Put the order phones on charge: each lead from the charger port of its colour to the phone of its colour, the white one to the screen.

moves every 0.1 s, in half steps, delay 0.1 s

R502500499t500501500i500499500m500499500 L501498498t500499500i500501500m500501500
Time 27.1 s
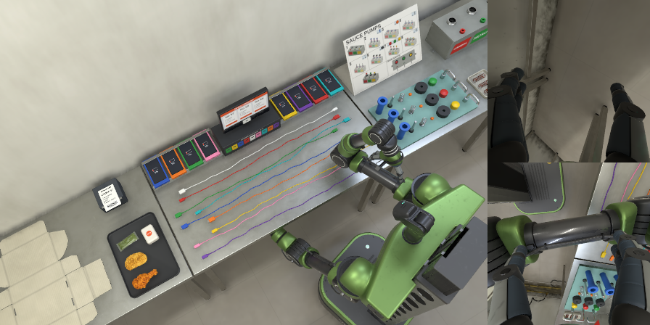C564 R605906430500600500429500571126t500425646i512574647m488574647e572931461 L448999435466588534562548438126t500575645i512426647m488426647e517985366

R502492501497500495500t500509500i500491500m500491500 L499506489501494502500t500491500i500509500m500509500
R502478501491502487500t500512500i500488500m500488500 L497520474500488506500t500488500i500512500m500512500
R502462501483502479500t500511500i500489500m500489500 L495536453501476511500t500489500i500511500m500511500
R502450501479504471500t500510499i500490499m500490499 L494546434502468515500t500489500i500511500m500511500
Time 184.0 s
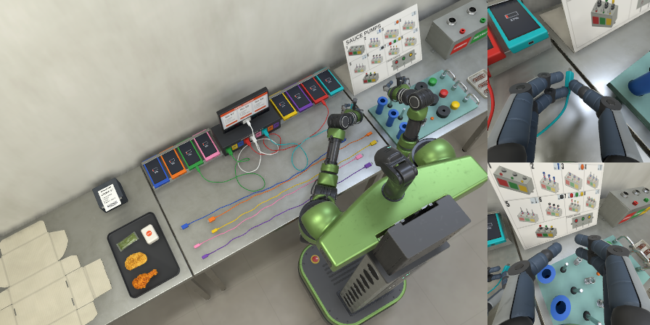C564 R631903534513552584596473502020t500481645i512517646m488518646e634944446 L589950532512563577598503482003t500509645i512484646m488493643e544934411

L486496506501478461500
L486496506503478459500
L488496507503480461500
L488496507503480461500
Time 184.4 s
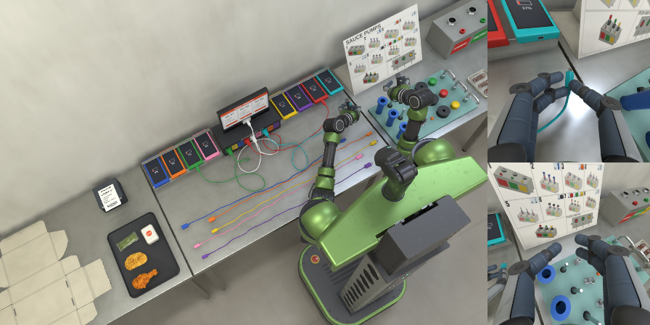C564 R631903534513552584596473502020t500481645i512517646m488518646e634944446 L587949534517559579598479495003t500509645i512484646m488493643e541936408

L488496507501478461500
L488494507501478459500
L488494507503478461500
L488496507503480461500
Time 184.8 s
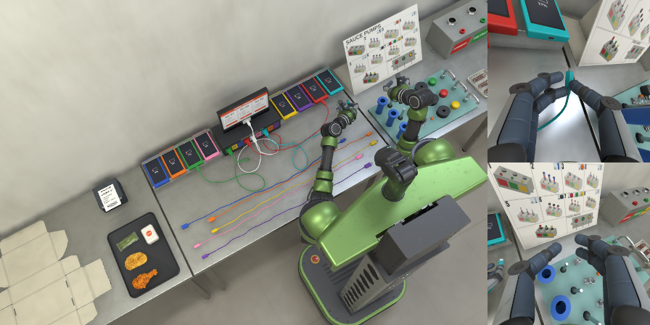C564 R631903534513552584596473502020t500481645i512517646m488518646e634944446 L585948536520554582589456507003t500509645i512484646m488493643e540938405

L488496507503480461500
L488496507501478461500
L488496505501478461500
L488496507503478461500
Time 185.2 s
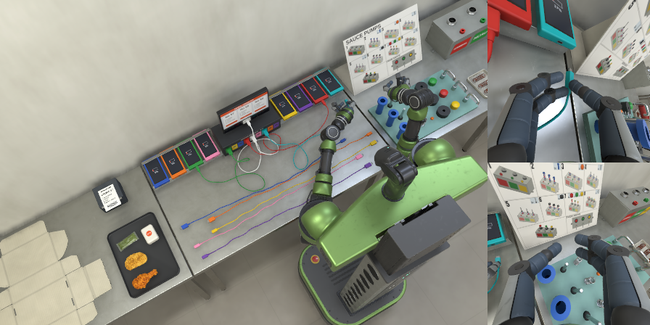C564 R631903534513552584596473502020t500481645i512517646m488518646e634944446 L583948537522549585575436518003t500509645i512484646m488493643e539940403

L484498512502480463500
L482500518501482467500
L478502527500488477500
L478506533
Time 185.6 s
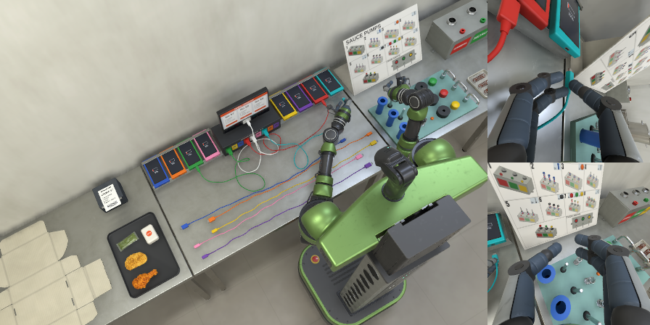C564 R631903534513552584596473502020t500481645i512517646m488518646e634944446 L580948540522543587556421525003t500509645i512484646m488493643e540940402

L483504524501496496500
L492500512
hold
hold
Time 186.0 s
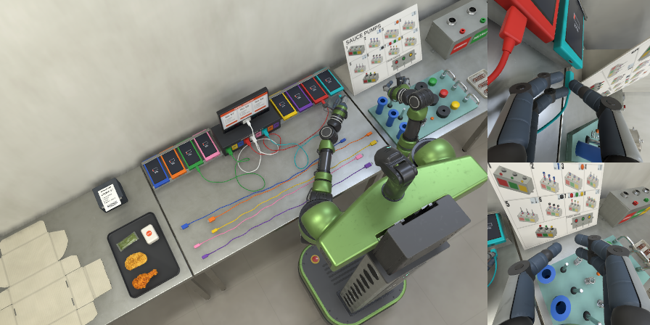C564 R631903534513552584596473502020t500481645i512517646m488518646e634944446 L577949545521542588551418527003t500509645i512484646m488493643e540938406

hold
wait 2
L497498503
L493498509
L493498510
